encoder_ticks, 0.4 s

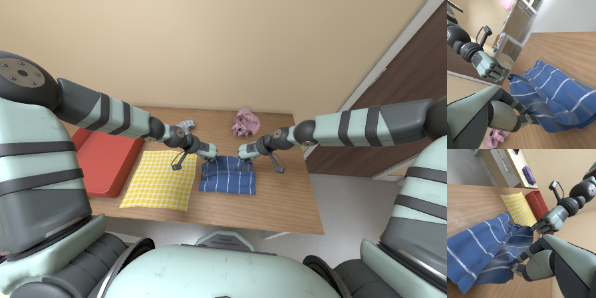R joints 128 26 33 116 3 -10 -97, 441 -53 116, 19 0 -98, -3 100 0, 0, tips 13 32 105, 15 42 105, 5 38 52, -8 36 47. L joints 133 24 18 121 -9 -5 -93, 438 89 108, 19 0 -98, -10 99 -2, 0, tips 14 -30 105, 15 -42 105, 5 -38 53, -9 -37 47. Torso joints 719. Base. Head 5 55. Camera 127 7 641, 57 5 -82, 9 -100 0
3500,2339,2419,3373,2086,1932,950,0,13,32,105,15,42,105,5,38,52,-8,36,47,3561,2318,2258,3420,1948,1986,989,0,14,-30,105,15,-42,105,5,-38,53,-9,-37,47,719,0,0,2048,2105,2674

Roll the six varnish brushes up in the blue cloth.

3508,2344,2417,3395,2084,1954,945,0,15,50,98,17,24,97,5,38,53,-8,36,47,3571,2322,2254,3440,1948,2004,982,0,15,-50,97,17,-24,97,5,-38,53,-9,-37,47,719,0,0,2048,2105,2674
